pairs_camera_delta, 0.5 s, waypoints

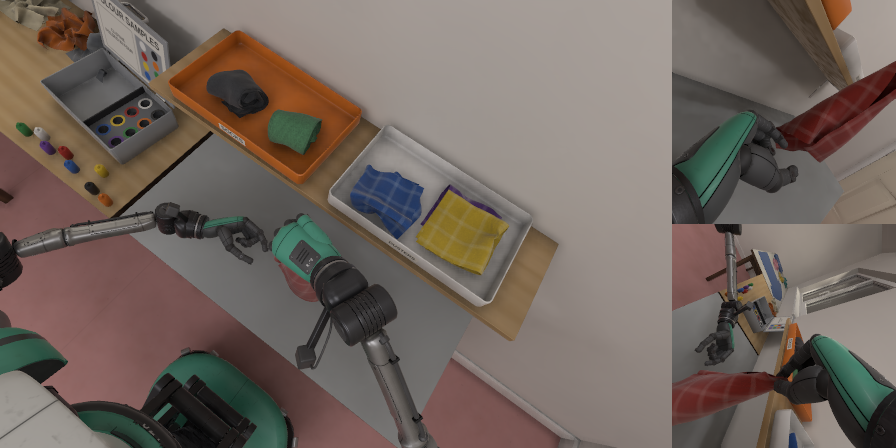R -65 27 615, -2 -18 98, -82 -56 -12, 0, tips 14 39 125, 17 53 126, 6 45 63, -10 43 56, -22 42 51. L -189 69 854, 65 76 -7, -73 60 -33, 16, tips 15 -25 124, 15 -69 125, 6 -44 74, -10 -40 66, -21 -39 60. Base. Camera 978, 11 -39 -91

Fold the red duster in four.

R: position x=+0 y=+0 z=+0 thumb thumb_x=+5 thumb_y=+31 thumb_z=-14 index index_x=+7 index_y=-31 index_z=-16 middle middle_x=+0 middle_y=+0 middle_z=+0 ring ring_x=-1 ring_y=+0 ring_z=+0 little little_x=+0 little_y=+0 little_z=+0 | L: position x=+30 y=+9 z=-7 rotation rx=-10.0 ry=+7.9 rz=+0.8 grip=-1 thumb thumb_x=+0 thumb_y=+0 thumb_z=+0 index index_x=-1 index_y=+0 index_z=+0 middle middle_x=+0 middle_y=+0 middle_z=+0 ring ring_x=+0 ring_y=+0 ring_z=-1 little little_x=+0 little_y=+0 little_z=-1 | base forward=+0 left=+0 turn_left=+0.0
